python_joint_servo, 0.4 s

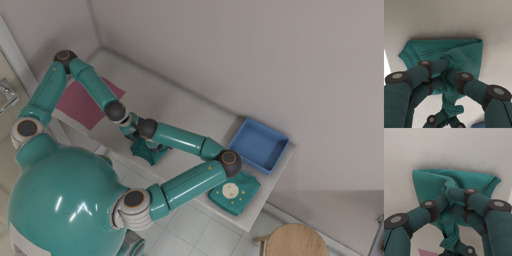R joints 101 55 -71 136 72 -88 -79, 394 -69 892, 29 9 -95, -96 -3 -29, 0, tips 0 -9 143, 12 8 144, -12 8 145. L joints 106 48 -74 133 73 -89 -70, 385 32 893, 29 -8 -95, 96 4 29, 0, tips 0 6 142, 12 -8 144, -12 -8 144. Torso joints 414. Base. Camera -169 -593 2280, 43 28 -86, 56 -83 1
right.servo_j([1.767, 0.966, -1.235, 2.369, 1.261, -1.533, -1.385])
right.gripper.move(0.000)
right.move_thumb(0.000, -0.009, 0.143)
right.move_index(0.012, 0.008, 0.144)
right.move_middle(-0.012, 0.008, 0.145)
left.servo_j([1.845, 0.834, -1.290, 2.317, 1.267, -1.549, -1.223])
left.gripper.move(0.000)
left.move_thumb(0.000, 0.006, 0.142)
left.move_index(0.012, -0.008, 0.144)
left.move_middle(-0.012, -0.008, 0.144)
torso.move(0.414)
base.move(0.000, 0.000, 0.000)

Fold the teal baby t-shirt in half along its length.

right.servo_j([1.714, 0.936, -1.295, 2.421, 1.124, -1.542, -1.313])
right.move_thumb(0.000, 0.017, 0.127)
right.move_index(0.012, -0.011, 0.134)
right.move_middle(-0.012, -0.013, 0.134)
left.servo_j([1.805, 0.791, -1.357, 2.360, 1.140, -1.567, -1.144])
left.move_thumb(0.000, -0.017, 0.127)
left.move_index(0.012, 0.011, 0.134)
left.move_middle(-0.012, 0.013, 0.134)
